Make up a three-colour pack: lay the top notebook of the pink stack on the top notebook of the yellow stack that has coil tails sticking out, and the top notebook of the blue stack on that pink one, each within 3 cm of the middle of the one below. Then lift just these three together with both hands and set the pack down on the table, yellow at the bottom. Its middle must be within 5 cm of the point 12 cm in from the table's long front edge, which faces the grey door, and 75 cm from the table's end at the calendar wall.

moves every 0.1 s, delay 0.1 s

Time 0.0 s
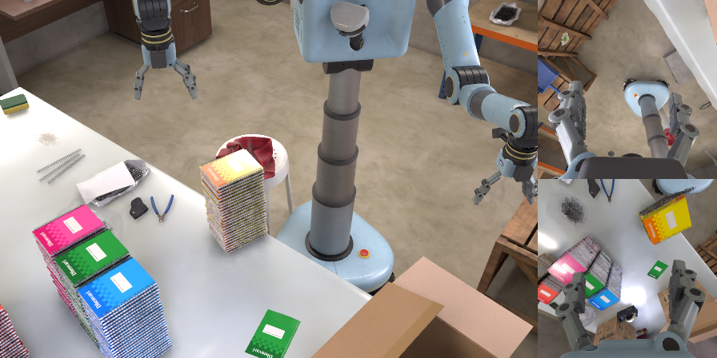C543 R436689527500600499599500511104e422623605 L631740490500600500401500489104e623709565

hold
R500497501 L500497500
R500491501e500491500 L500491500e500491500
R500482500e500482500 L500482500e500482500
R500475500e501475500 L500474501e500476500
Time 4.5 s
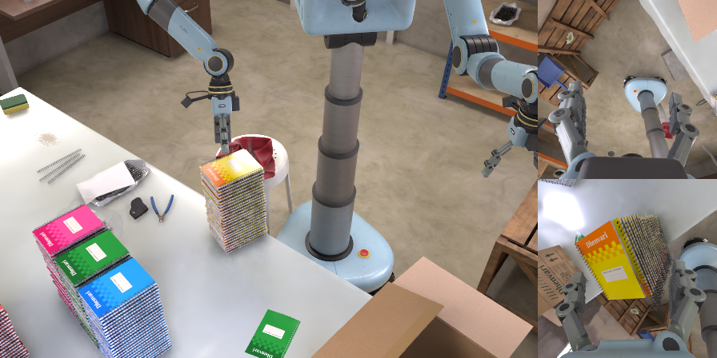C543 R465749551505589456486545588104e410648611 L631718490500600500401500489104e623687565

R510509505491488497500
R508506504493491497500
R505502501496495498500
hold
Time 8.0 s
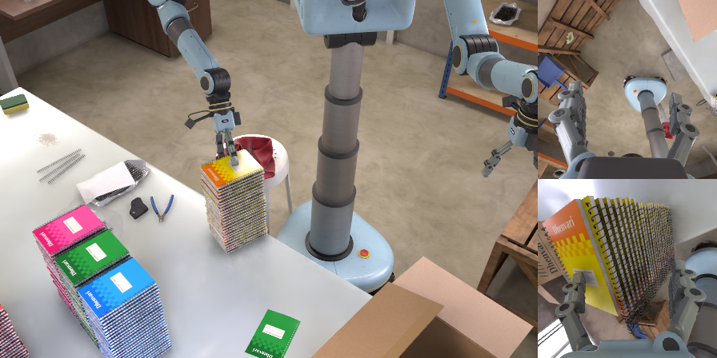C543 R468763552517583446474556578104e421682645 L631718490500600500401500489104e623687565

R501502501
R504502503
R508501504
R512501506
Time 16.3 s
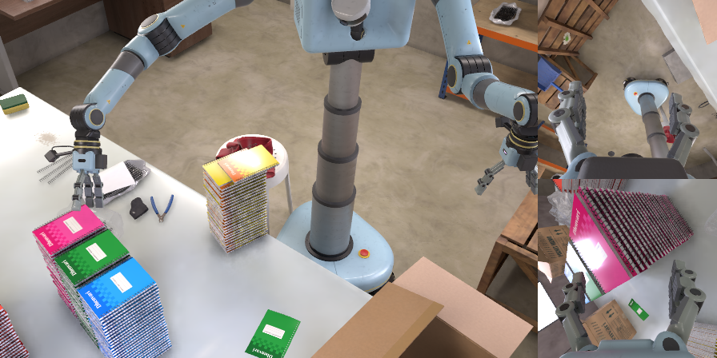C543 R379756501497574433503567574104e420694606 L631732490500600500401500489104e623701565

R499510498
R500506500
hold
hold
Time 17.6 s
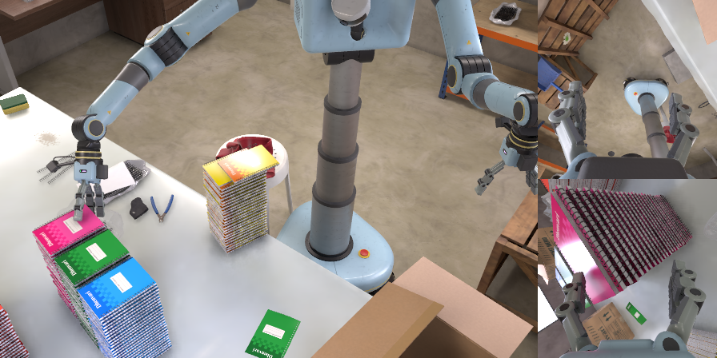C543 R379764500497574433503567574104e424699602 L631732490500600500401500489104e623701565

R500504500
R500504500
R500499500
R499499500
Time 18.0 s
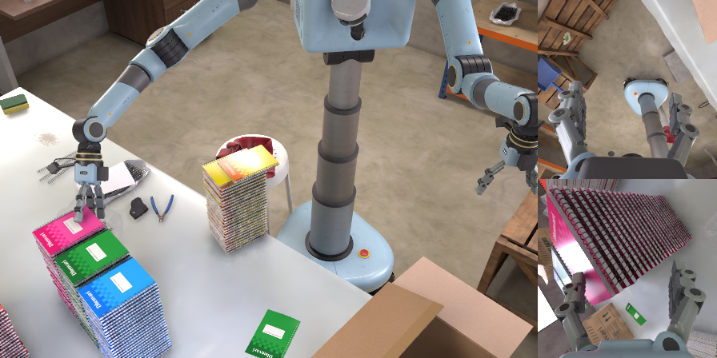C543 R379765500497574433503567574104e425700601 L631732490500600500401500489104e623701565

hold
hold
hold
hold
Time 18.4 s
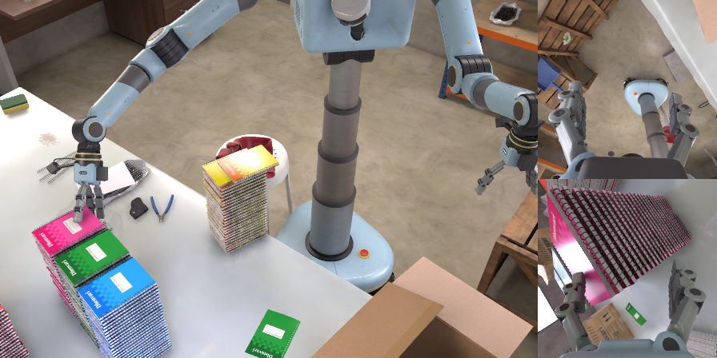C543 R378765500497574433503567574104e425700601 L631732490500600500401500489104e623701565

R502501503
R506501506
R510500509
R512500511
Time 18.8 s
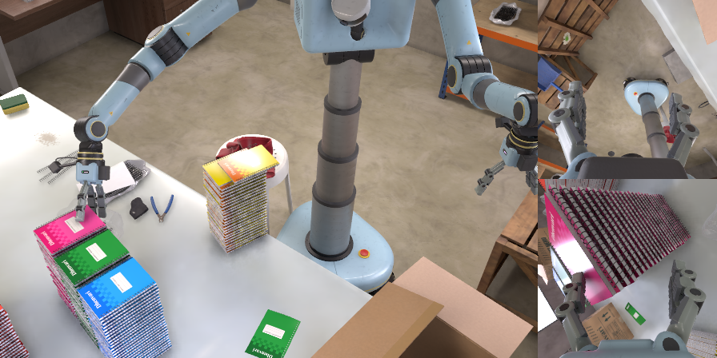C543 R380765501497574433503567574104e424700603 L631732490500600500401500489104e623701565

R513500512
R513500511
R510499509
R507500506
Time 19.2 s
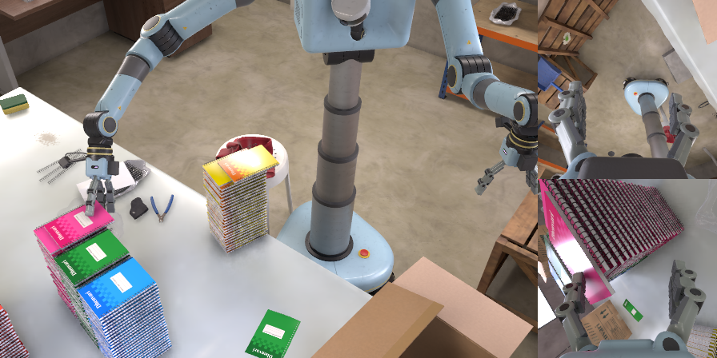C543 R385765506497574433503567574104e420697611 L631732490500600500401500489104e623701565

R504500503
hold
hold
hold
R500497501500496500500
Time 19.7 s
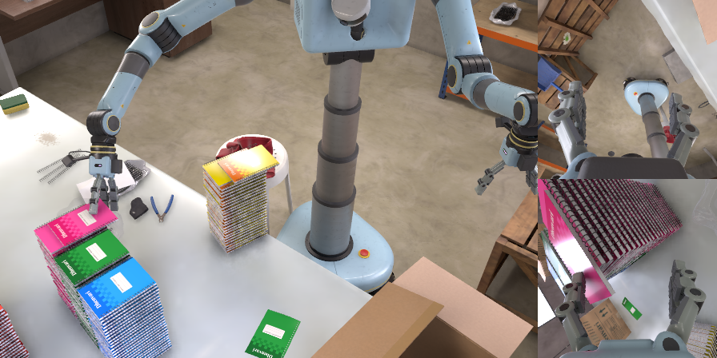C543 R386765507497574433503567574104e419695614 L631732490500600500401500489104e623701565

R499494502499492500500
R497492503496490500500
R497491503491490499493
R498492504486491498500
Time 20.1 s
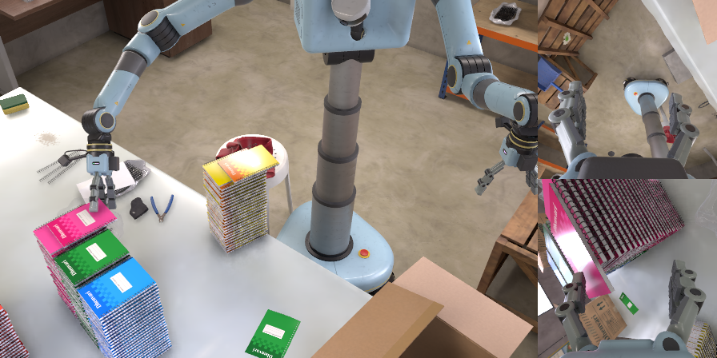C543 R386763508503573431497569572104e418694614 L631732490500600500401500489104e623701565

R498492505483493498483
R498493505482494498500
R499492504482495498488
R501492502481499498500
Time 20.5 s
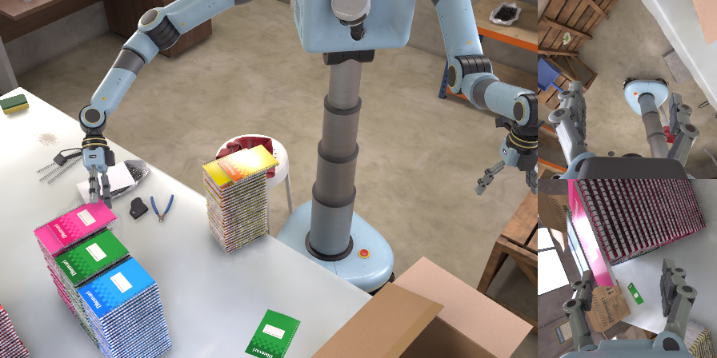C543 R385760509514555418492583555087e418695616 L631732490500600500401500489104e623701565

R502493500481502498484
R503493500482504498500
R503493499482506498483
R503494499483506498500
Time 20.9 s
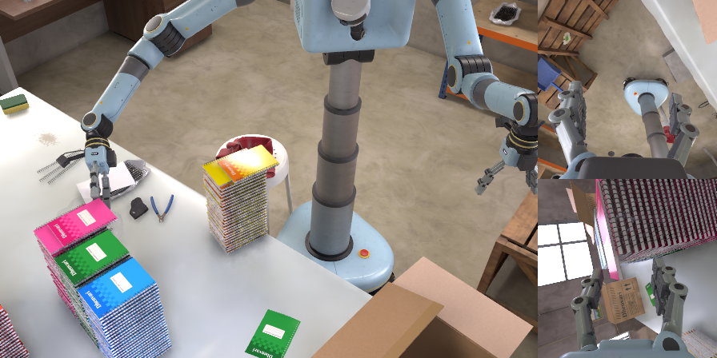C543 R385757510514531406495595531066e421700617 L631732490500600500401500489104e623701565

R503495498485505498481
R502497496490503499500
R501499496
hold
